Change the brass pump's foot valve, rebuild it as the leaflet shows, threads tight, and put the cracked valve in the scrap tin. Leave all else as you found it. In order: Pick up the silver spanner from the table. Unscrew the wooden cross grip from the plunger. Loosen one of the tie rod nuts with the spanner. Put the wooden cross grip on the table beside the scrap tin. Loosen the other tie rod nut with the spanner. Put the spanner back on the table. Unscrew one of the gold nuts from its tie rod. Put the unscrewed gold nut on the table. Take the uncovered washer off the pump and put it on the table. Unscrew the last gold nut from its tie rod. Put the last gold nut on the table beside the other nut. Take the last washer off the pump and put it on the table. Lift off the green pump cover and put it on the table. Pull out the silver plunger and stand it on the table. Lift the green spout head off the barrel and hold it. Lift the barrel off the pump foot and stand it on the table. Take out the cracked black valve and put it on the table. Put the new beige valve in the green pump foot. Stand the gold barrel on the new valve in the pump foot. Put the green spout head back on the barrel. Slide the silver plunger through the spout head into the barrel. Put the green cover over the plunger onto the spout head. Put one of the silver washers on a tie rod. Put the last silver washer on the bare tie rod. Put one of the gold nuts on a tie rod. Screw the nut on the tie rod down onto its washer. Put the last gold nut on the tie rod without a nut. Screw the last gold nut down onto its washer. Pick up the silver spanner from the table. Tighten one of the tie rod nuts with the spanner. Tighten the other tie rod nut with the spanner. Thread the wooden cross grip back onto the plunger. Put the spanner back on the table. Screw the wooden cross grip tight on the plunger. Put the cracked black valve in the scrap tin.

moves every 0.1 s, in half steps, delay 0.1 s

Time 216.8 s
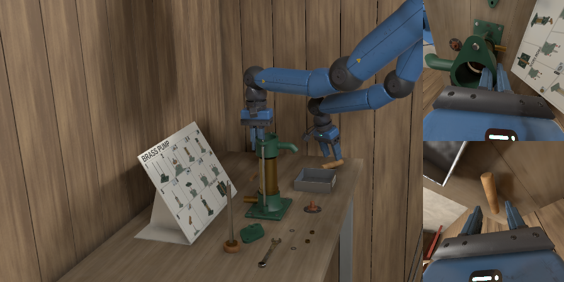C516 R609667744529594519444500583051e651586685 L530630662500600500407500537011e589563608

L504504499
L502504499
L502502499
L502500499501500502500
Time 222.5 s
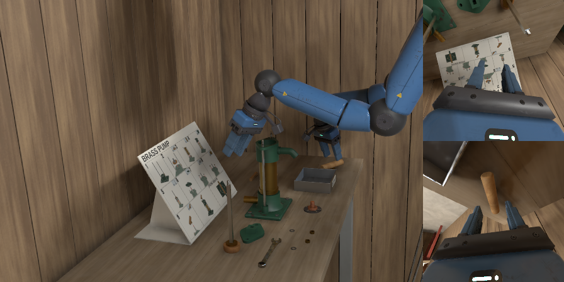C516 R609667744529594519444500583051e651586685 L506617612452586516438479424039e605586576

L476508417535456512500
L480512435529466508500
L487518456519478505500
L493524477510488504500
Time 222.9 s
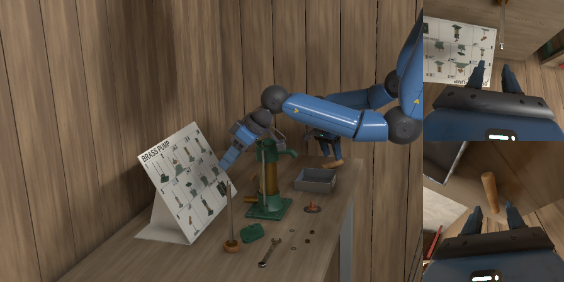C516 R610667744529594519444500583051e651586685 L501619595440578519466497406039e613590568

L497526493
L499524498500498500500
L502514499
L502504499
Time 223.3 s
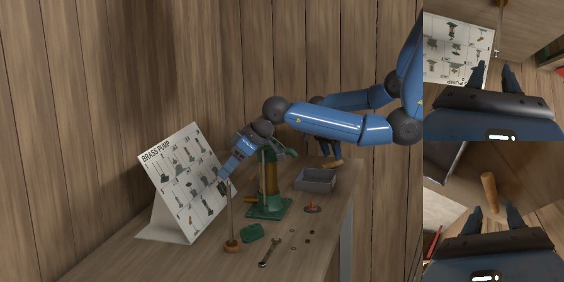C516 R609667744529594519444500583051e651586685 L501624593439577519469499405039e614590566

hold
hold
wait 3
L498500501
hold
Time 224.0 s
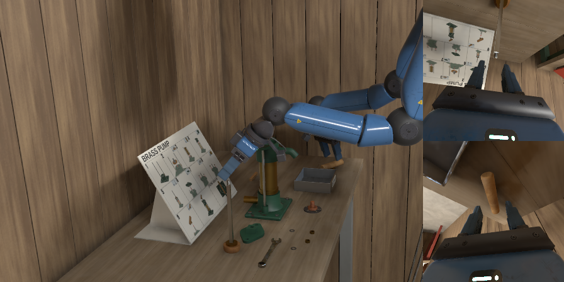C516 R609667744529594519444500583051e651586685 L501625593439577519469499405039e615590566

L498500501
hold
hold
L500510500
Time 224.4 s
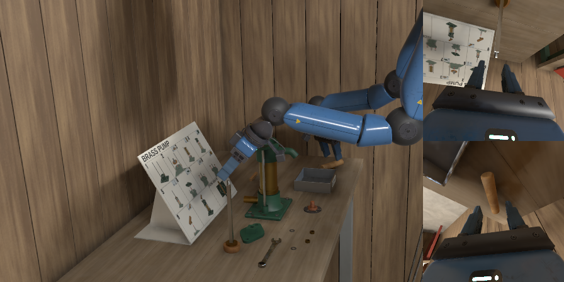C516 R609667744529594519444500583051e651586685 L500625593438577519469499405039e614590566

L497522499502502499500
L497536499
L496544501
L499552503
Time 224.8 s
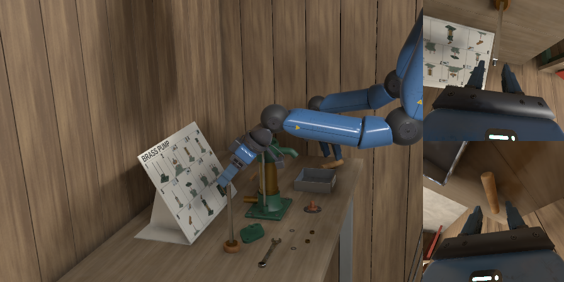C516 R609667744529594519444500583051e651586685 L500631593439577520468500405039e614590566

L500554500
L502542499
L502524499
L502510499
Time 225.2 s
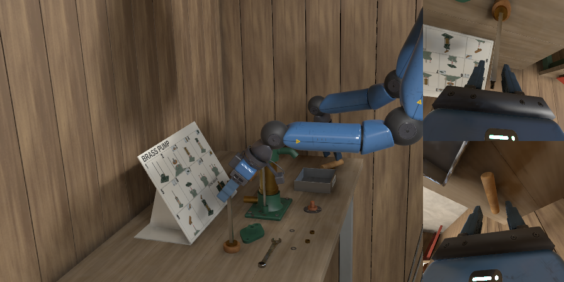C516 R609667744529594519444500583051e651586685 L499641593439576520468500405039e614590566

hold
L500500500
L500500500500500500461
hold
L500498500
hold
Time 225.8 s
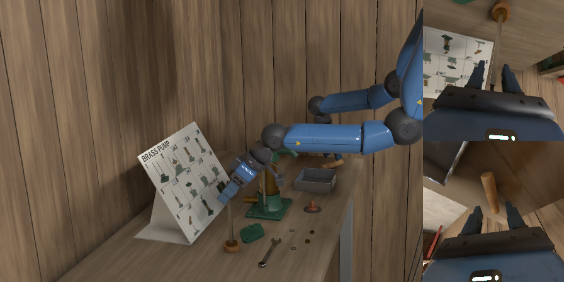C516 R609667744529594519444500583051e651586685 L499642593439577520468500405039e614590566

hold
hold
hold
hold
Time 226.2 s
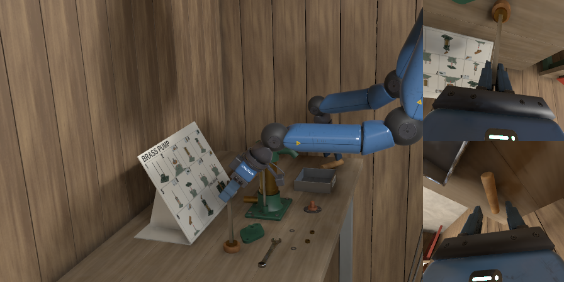C516 R609667744529594519444500583051e651586685 L499642593439577520468500405014e614590566

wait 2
L500486500
L501474502
L501462504
L506452510
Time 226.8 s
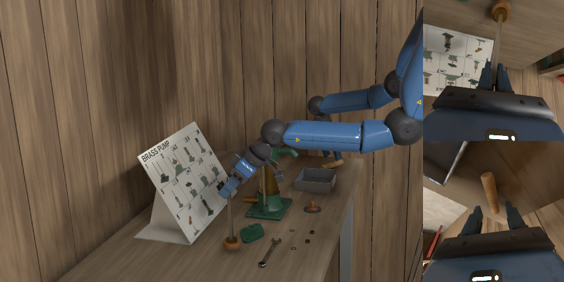C516 R609667744529594519444500583051e651586685 L499638593439577520468500405014e614590566

L513438527499502503500
L520428544497504503500
L525422557497504503500
L528422564497506503500
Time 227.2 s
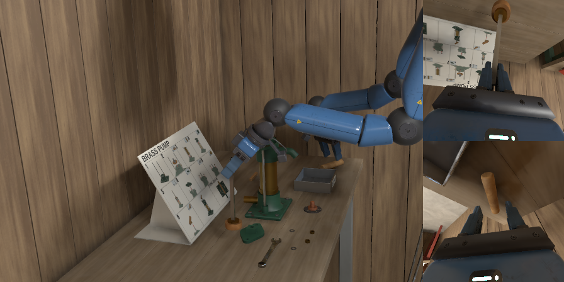C516 R609667744529594519444500583051e651586685 L503624600439576520467498406014e615591568

L529422566497506503500
L529422566497506503500
L529422568495506504500
L529424568495504504500
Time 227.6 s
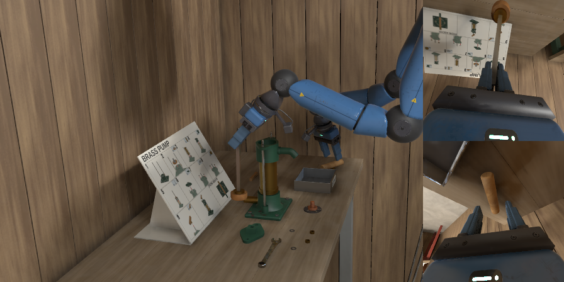C516 R609667744529594519444500583051e651586685 L509608615438576520463494407014e615590572

L529424568497504503500
L531422567497506503500
L531424567495506504500
L531426567497506503500
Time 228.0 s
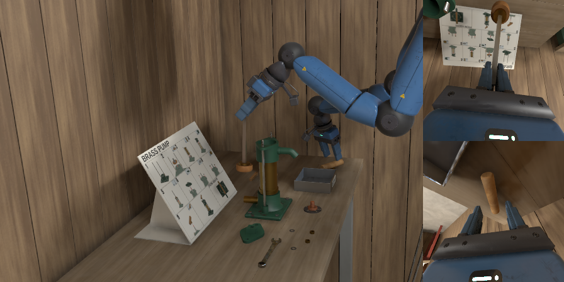C516 R609667744529594519444500583051e651586685 L516591629437575520460490409014e611588579

L532426569499504503500
L533430571
L538444573504500499500
L542462572509496494500
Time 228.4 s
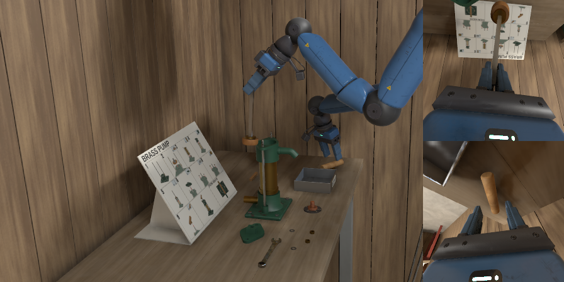C516 R609667744529594519444500583051e651586685 L523576645436575520458489410014e607583590

L542484567512492493500
L539506560514490492500
L530524542510494494500
L518532523503500497500
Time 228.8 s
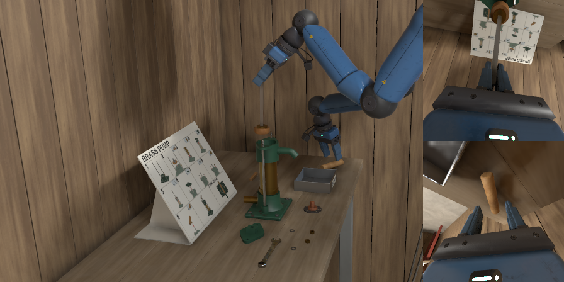C516 R609667744529594519444500583051e651586685 L532575659439576523463499407014e607580598

L507532508
L503524501
L502512499
hold
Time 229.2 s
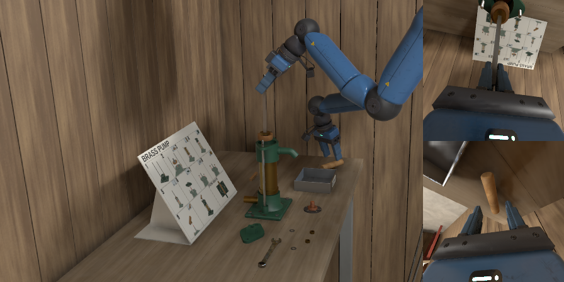C516 R609667744529594519444500583051e651586685 L533581661440577524463500407014e610582597

hold
hold
hold
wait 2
L503506497499498498500
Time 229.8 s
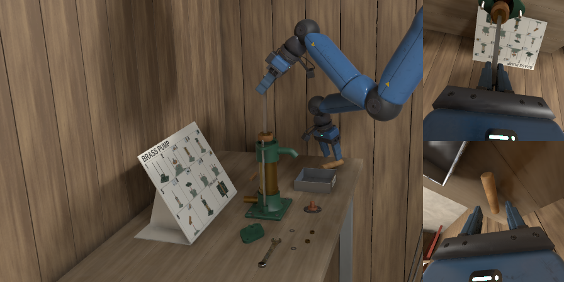C516 R609667744529594519444500583051e651586685 L533581661440577524463500407014e610582596

L503518497497498497500
L503534497
L502544499
L502546499
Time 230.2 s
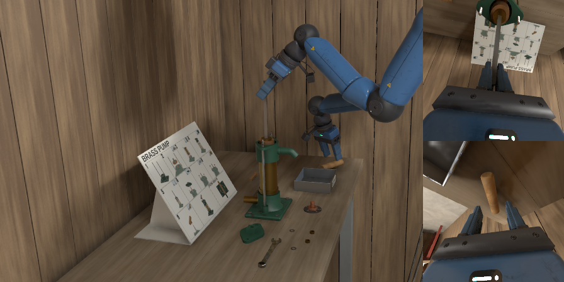C516 R609667744529594519444500583051e651586685 L533587661441578522464499407014e611583595

L501540497
L501528497
L502516499
hold
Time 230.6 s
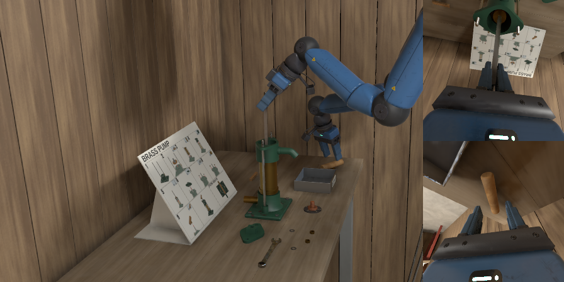C516 R609667744529594519444500583051e651586685 L533595660441578522464499407014e614585592

hold
L502498499
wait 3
L500512500
L500530500
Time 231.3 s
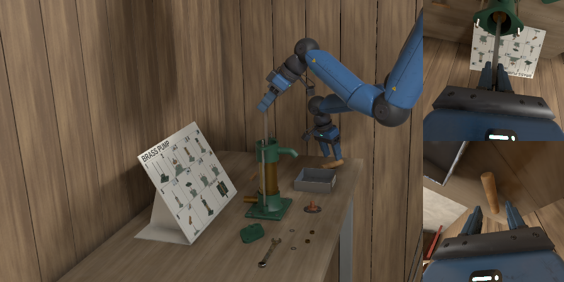C516 R609667744529594519444500583051e651586685 L533596660441578522464499407014e614585592

L502558499
L502578499
L501580497
L501566497
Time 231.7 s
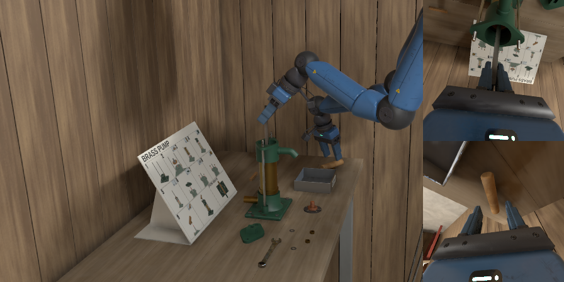C516 R609667744529594519444500583051e651586685 L533608661441578522464499407014e617587589

L502544499
L502526499500500500526
L502510499
L502504499
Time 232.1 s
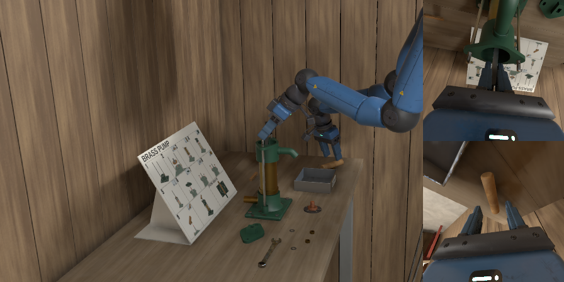C516 R609667744529594519444500583051e651586685 L533619661441577522464499407014e618588587

hold
hold
hold
hold
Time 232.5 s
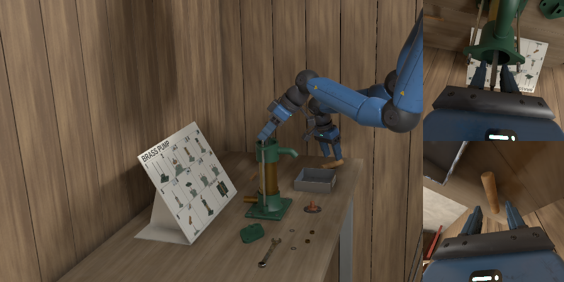C516 R610667744529594519444500583051e651586685 L533619660441577522464499407039e618588587

hold
hold
hold
hold
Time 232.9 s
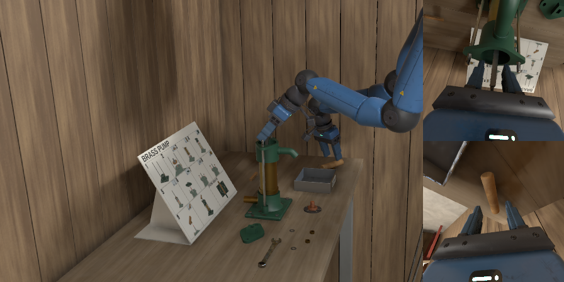C516 R609667744529594519444500583051e651586685 L533619660441578522464499407040e618588587

L500486500
L500470500
L500456500
L500450500502500499515
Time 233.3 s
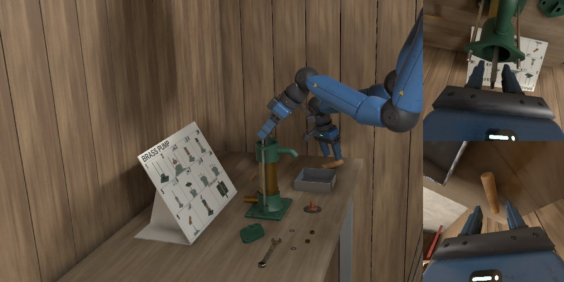C516 R609667744529594519444500583051e651586685 L533616660441578522464499407040e618588587

L489454500505496496500
L478468500508490493500
L462484491511484489500
L452504476514482486500
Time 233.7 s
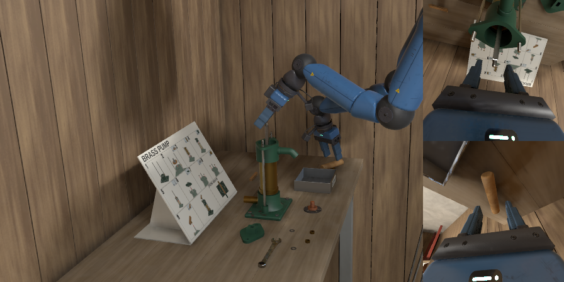C516 R610667744529594519444500583051e651586685 L531607661442578523467504406055e615586590

L451528457511484485500
L456550438505488485500
L467564429500494485500
L477572425497498486500
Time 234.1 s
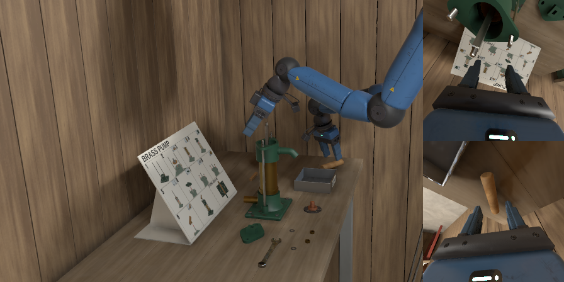C516 R609667744529594519444500583051e651586685 L521612652449583522479513403055e609585588

L486578428494504490500
L492582432492506490500
L499586434490510491500
L503588436488512492500
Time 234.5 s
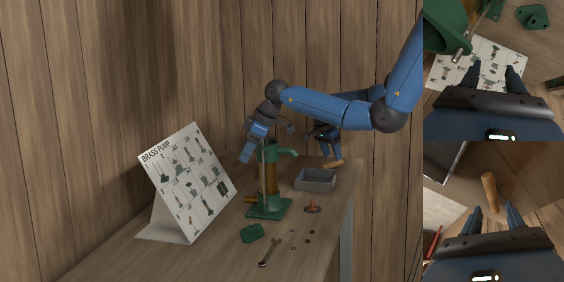C516 R609667744529594519444500583051e651586685 L517630636457588520479511403055e609586581

L507590441489512494500
L509590442487514494500
L511590446489514494500
L509584453491512493500
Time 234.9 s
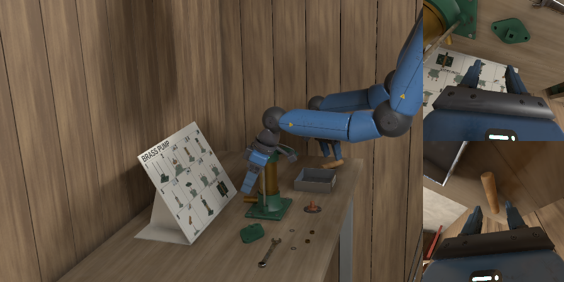C516 R609667744529594519444500583051e651586685 L518650623464592515470504405055e610588577

L506570467492508497500
L503554481496504500500
L503540492497502499500
L503528497
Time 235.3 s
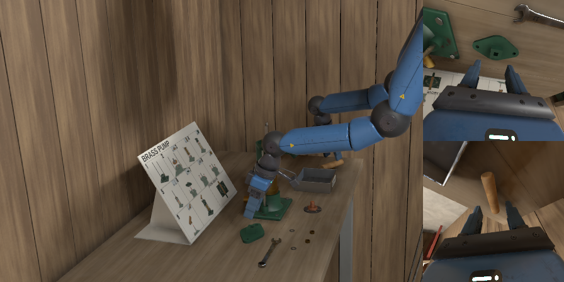C516 R609667744529594519444500583051e651586685 L519666615468594513464500407055e608587576

L500512500
L500502500
hold
hold
